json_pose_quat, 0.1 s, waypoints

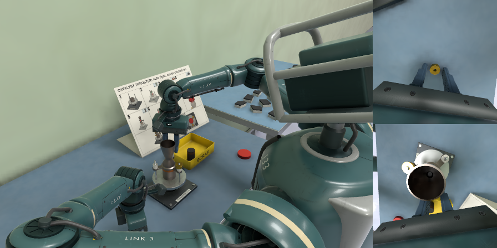R 485 -43 144, 0 1 -100, 87 50 0, 23. L 396 205 16, 0 0 -100, -87 49 0, 37. Base. Camera -29 497 672, 55 -67 -50, -77 -64 0
{"right": {"position": [0.485, -0.043, 0.144], "rotation": [0.002, -0.499, -0.866, -0.003], "gripper": 0.023}, "left": {"position": [0.396, 0.205, 0.016], "rotation": [0.003, -0.504, 0.864, 0.000], "gripper": 0.037}, "base": [0.000, 0.000, 0.000]}

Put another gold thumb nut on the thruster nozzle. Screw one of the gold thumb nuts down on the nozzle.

{"right": {"position": [0.486, -0.043, 0.141], "rotation": [0.002, -0.496, -0.868, -0.005], "gripper": 0.014}, "left": {"rotation": [0.004, -0.502, 0.865, 0.001]}}
